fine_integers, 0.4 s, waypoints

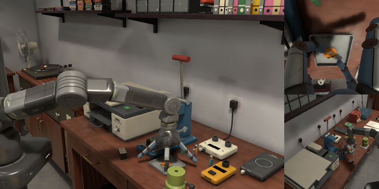R 639 160 23, 1 0 -100, 0 -100 0, 46, tips 0 -31 133, 111 0 132, 0 31 133, -115 0 129. Camera 685 -825 617, -14 94 -30, 99 15 -1
63915,16022,2277,31394,54,95,4630,0,-3123,13263,11117,0,13220,-1,3107,13271,-11479,0,12905

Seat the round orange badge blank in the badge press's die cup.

63356,16067,872,31406,52,101,4631,0,-3130,13262,11514,0,12846,-1,3185,13276,-11424,0,12921
